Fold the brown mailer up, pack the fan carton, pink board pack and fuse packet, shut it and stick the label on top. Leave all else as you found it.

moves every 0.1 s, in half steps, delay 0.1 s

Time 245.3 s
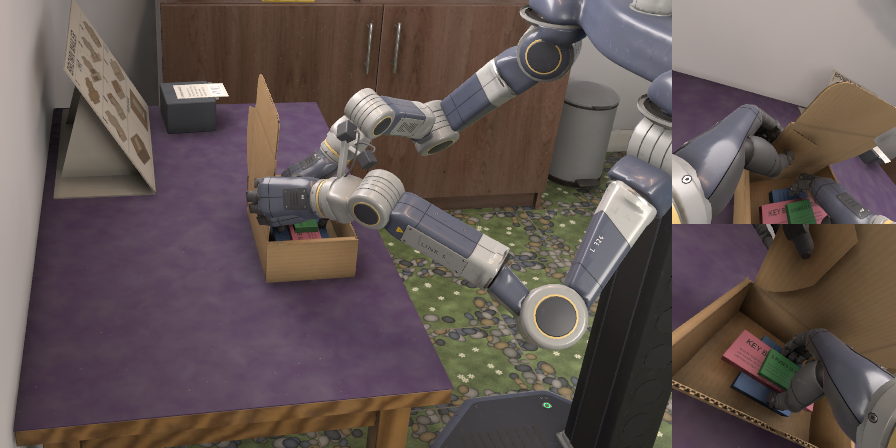C530 R503707605499600500402499478061t515508624i521585626m504585625r487586622l473584611e567687673 L490675580475542587596501527003t515464623i521447625m504445624r488443621l473440609e594684512

R502500500
Ri500500499l499504499 Lt501491498i499507498
Ri500501499m500501500r500501500l499505499 L504500501t500496499i500503499m500502499r500501500
Rt500499500i500502500m500502500r500502500 L506500499t500501500i500499500m500499500r500499500
Rt500498500i500503500m500503500r500502500l500503499 L508502500t500502500i500498500m500498500r500498500l500498500
Rt500497500r500502500 L509502498t500503500i500497500m500497500r500497500l500496500
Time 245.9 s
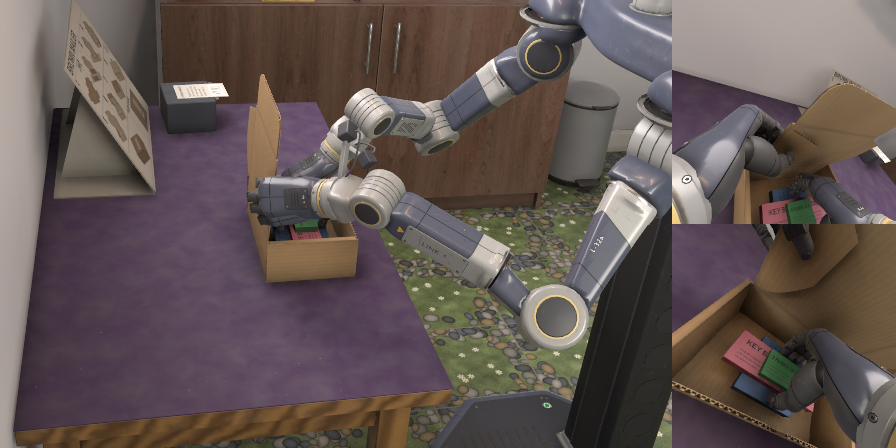C530 R503707605499600499403499478062t515508624i521586625m504585625r487587622l472589609e567687673 L490675580475542587596501527005t515465623i521446625m504444625r488443621l473440609e595684512

Rm500502500 L510500494t500503500i500497500m500497500r500496500l500495500
Rm500502500 L509500490t500511500i500485500m500488500r500492500l500491500
L508500485t501521500i500479499m500482500r500480500l499485500
L506498481t501530499i499475499m501478499r500472499l499480500
